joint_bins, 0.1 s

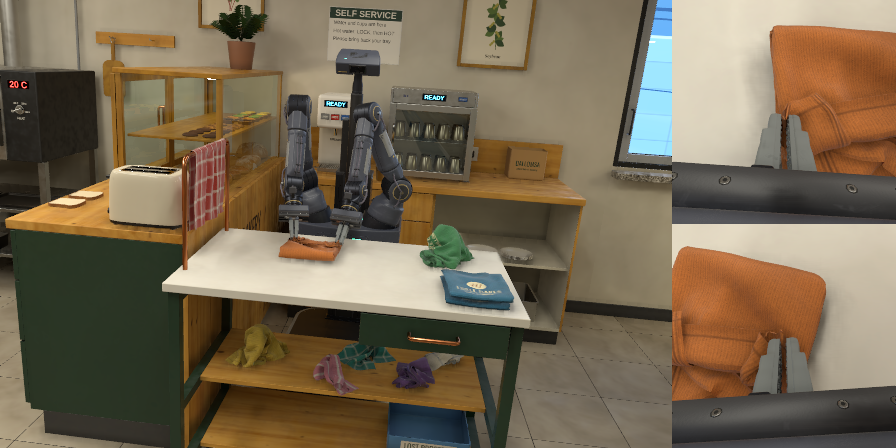R joints -40 30 -40 134 -19 -23 9, 472 -142 828, 69 19 -69, 26 -96 0, 5. L joints -68 47 -44 128 14 -17 10, 463 24 824, 70 -13 -70, -18 -98 1, 5. Torso joints 406. Base. Camera 2495 270 1452, -96 -12 -27, -14 99 6

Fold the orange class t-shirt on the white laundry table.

125 128 125 132 131 125 126 0 124 129 127 131 130 126 129 16 128 128 128 128
